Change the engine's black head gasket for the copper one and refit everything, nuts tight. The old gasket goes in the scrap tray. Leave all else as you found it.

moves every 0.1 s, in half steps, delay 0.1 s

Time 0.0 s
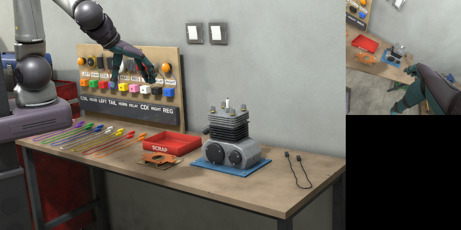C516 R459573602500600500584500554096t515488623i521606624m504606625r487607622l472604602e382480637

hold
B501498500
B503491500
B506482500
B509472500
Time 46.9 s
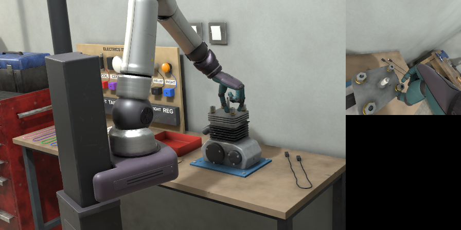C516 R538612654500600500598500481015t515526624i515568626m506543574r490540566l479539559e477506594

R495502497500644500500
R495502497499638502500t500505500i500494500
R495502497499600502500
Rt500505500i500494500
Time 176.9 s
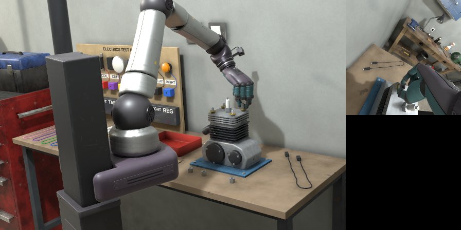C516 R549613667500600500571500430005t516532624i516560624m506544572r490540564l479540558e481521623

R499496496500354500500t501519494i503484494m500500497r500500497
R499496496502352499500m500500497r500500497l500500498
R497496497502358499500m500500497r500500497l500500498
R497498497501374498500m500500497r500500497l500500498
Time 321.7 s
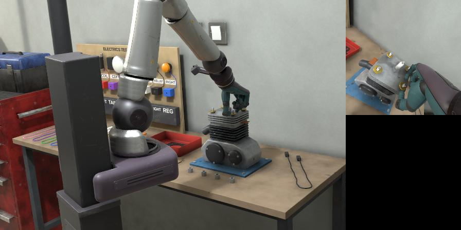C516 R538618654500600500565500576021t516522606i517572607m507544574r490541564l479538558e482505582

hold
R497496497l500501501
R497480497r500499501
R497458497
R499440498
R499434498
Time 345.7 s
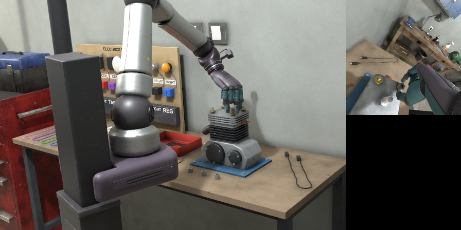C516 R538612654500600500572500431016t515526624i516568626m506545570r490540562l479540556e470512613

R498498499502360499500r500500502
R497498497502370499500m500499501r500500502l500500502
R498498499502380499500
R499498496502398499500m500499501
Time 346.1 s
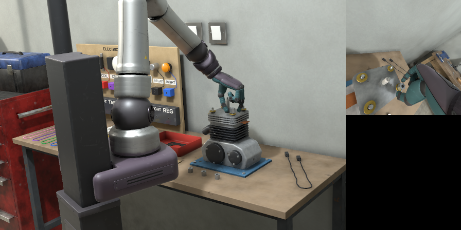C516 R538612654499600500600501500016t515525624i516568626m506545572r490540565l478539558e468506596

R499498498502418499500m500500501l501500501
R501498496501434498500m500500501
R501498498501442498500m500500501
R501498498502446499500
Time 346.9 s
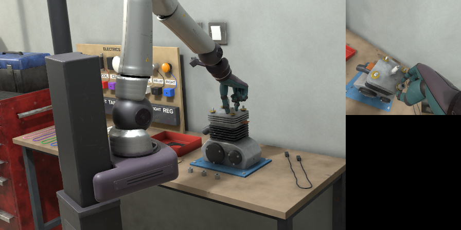C516 R537612654499600499569501572016t515525624i516568626m506544574r490540566l479539559e475504582

R499498498500444500500
R499498498500434500500
R500498500500408500500
R500498500502382499500
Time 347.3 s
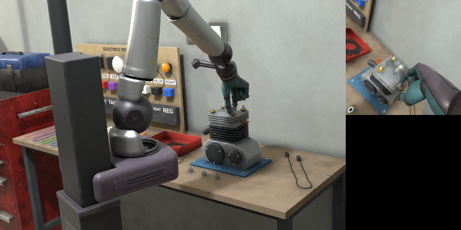C516 R538612654500600499544501590016t515525624i516568626m506544574r490540566l479539559e483505577

R502496499504366501500
R501496498504360501500
R501498496502358501500
R499500496500356500500
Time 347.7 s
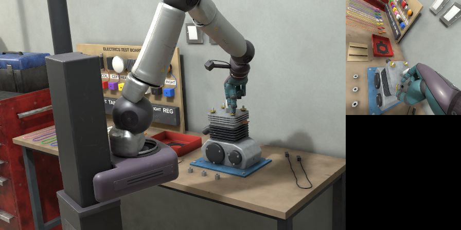C516 R537612654500600500479500598016t515525624i516568626m506544574r490540566l479539559e502513569

R499500496500356500500
R499502496500372500500t500505500i500493499
R499502496498414501500
R499502496498458501500t500505500i500494500
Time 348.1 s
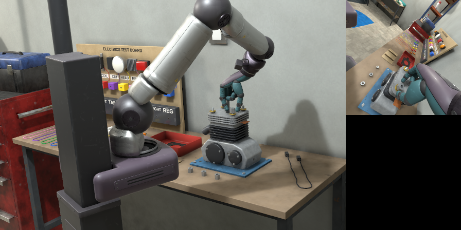C516 R538612654500600501416500555014t515526624i516567626m506544574r490540566l479539559e520526572

R497500497498492501500t500504500i500497500
R497500497498522501500t500501500i500499500
R499500498500564500500t500508498i501492497m500500499r500500499l500500499
R499500498500602500500t501515495i502485495m500500497r500500497l500500497
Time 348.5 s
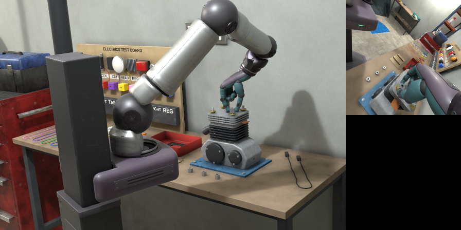C516 R538612654500600500409500541007t515531625i516561626m506544574r490540566l479539559e523528575

R499498498499630498500t502520493i503481493
R499498498500640500500m500500497r500500497l501500497
R499498498500644500500m500500497r500500497l501501498
R499498496500642500500m500500497l501501498
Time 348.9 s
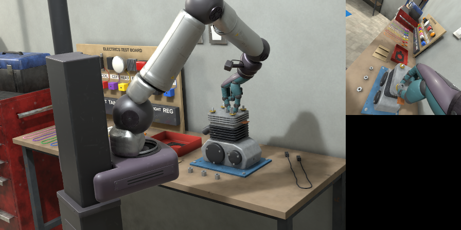C516 R538612654500600499449500586004t514532624i516559625m506544571r490540563l479539556e511518569

R501498496499634498500t504518494i503485494m500500497r500500497l500500498
R499500496499624498500t504516495m500500497l500500498
R499500496501604498500t504515495i502486495m500500497r500501497l500500498
R499498496501584498500m500500497l500501498
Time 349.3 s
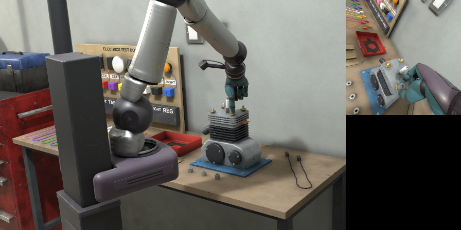C516 R538612654499600499521501598004t514533624i517559625m506544567r491540559l479540554e491508572

R497498497501568498500m500500497
R497498497500560500500m500501498r499501499l500501499
R497498497500556500500r499501499l500501499e448494539
R497498497500556500500
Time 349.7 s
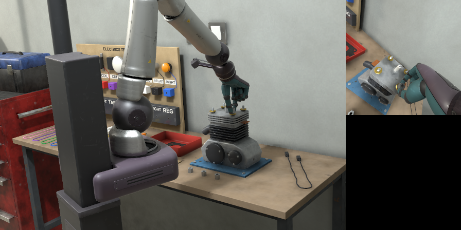C516 R538612654500600500560500580004t515533624i516559625m506545563r490541557l479541552e478504580

R497498497499556498500
R498498499499556498500t503513496i502486495r500502499
R498498499499556498500e471502532
R499498498499556498500
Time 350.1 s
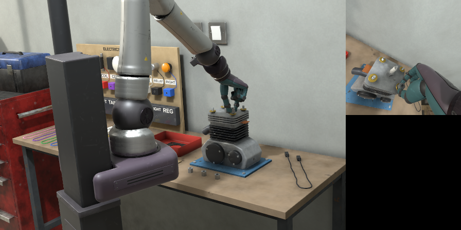C516 R538612654499600500581500558004t515533624i516560625m506545563r490542556l478542551e471504586

R499498498498572499500
R499498498498594499500
R499498498498616499500
R499498498498632499500
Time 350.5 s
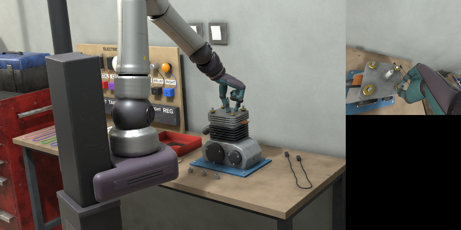C516 R538612654499600500597501525005t515533624i516560625m506545563r490543556l478542551e468504592

R498498499498640499500
R498498499498642499500
R498498499498642499500
R498498499498642501500
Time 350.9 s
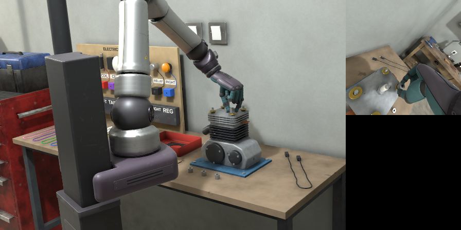C516 R538612654500600501588501453005t515532624i516559625m506545563r490543556l478542551e468509606

R498498499498644501500
R498498499499644502500
R498498499499620502500
R498498501499578502500
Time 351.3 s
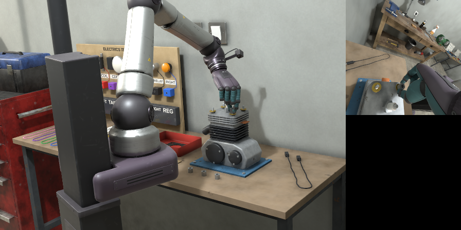C516 R538612654501600501530500404005t515532624i516559625m506545563r490543556l478542551e473518622

hold
hold
hold
hold
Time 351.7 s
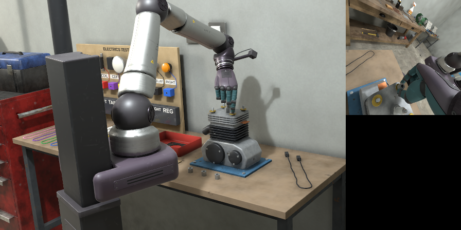C516 R537612654500600500496500400005t515533624i516559625m506545563r490543556l478542551e477523627

Rt502511497i502489497
R499498498500498500500t501504499i501496499
R499498498500494500500t500499500i500501500
R499498498500482500500t500496500i499503500
R499498496500444500500t500495500i499504500
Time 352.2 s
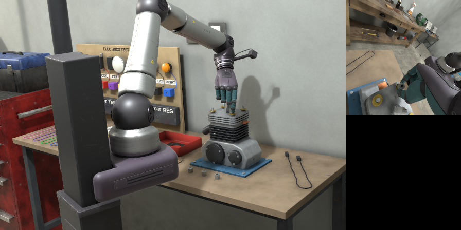C516 R538612654500600500497500400007t515532624i516562626m506545563r490543556l478542551e477523628

R499498496502402499500t500494500i499506499m500498503r500498504l501498502
R499498496500368500500t500496500i500505500m500499504r500499503l501497503
R499498496500352500500i500503500m500499507r500498507l500499504
R499498498500348500500m500500504r500500504l500499503
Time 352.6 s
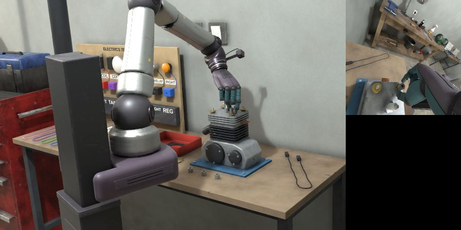C516 R538612654500600500546500411015t515526624i515568625m506544566r490542559l479539553e472517621

R498498499500346500500r500500504
R498498499500346500500m500500502r500500502l500500502
R496500499500350500500r500500502l500500502
R497500497500368500500m500500502r500500502
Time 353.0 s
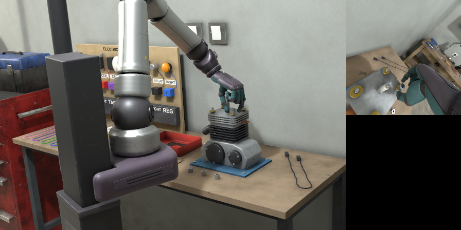C516 R538612654499600500597501475015t515526624i515568625m507544570r490541564l478539557e467508604

R497498497502388499500m500500502l500500502
R497498497502404499500m500500502r500499501
R499498498502416499500m500500502l501500502
R501498498502426499500m500500502r500499501
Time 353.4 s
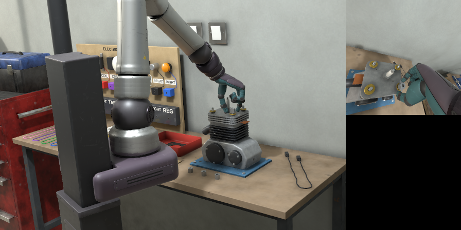C516 R537613654499600499593502537015t515526624i515568625m507543573r490541566l478539559e468504591

R501498498501436498500
R501496496501442498500
R501496496501444498500
R501496498502446499500e547504461
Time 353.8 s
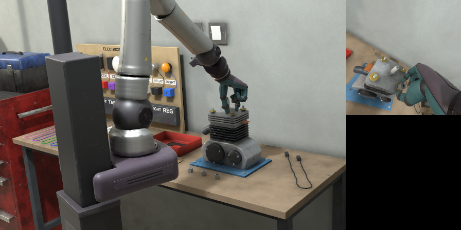C516 R537612654500600499574501567015t515526624i515568625m507543574r490540566l479539560e472504585

R501498498502442499500
R502498499502436499500e562510459
R499498498502430499500
R500496500502426499500
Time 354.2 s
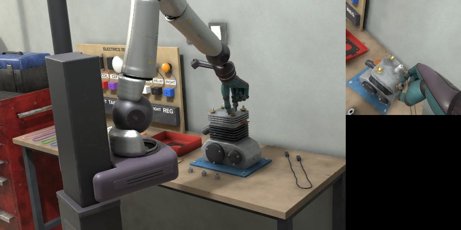C516 R538613654500600499549501587015t515526624i515568625m507543574r490540566l479539560e480504578

R500496500502410501500
R500498500502388501500
R499498498502366501500
R501498496502354499500
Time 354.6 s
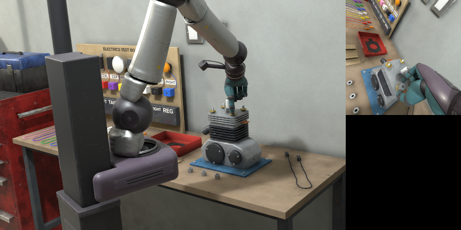C516 R537612654500600499500501600015t515526624i515568625m507543574r490540566l479539560e494509571

R501498496502348499500
R501500496500348500500i500499500
R501502496500376500500t500504500i500495500
R499502496498422501500
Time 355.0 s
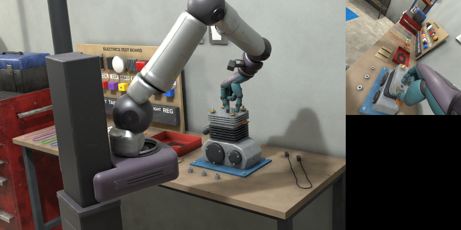C516 R538612654500600501427500569015t515526624i515568625m507543574r490540566l479539560e515521570

R499502496498468501500t500504500i500495500
R497500497498498501500t500504500i500495500
R498500499498536501500
R499500498500582500500t500503500
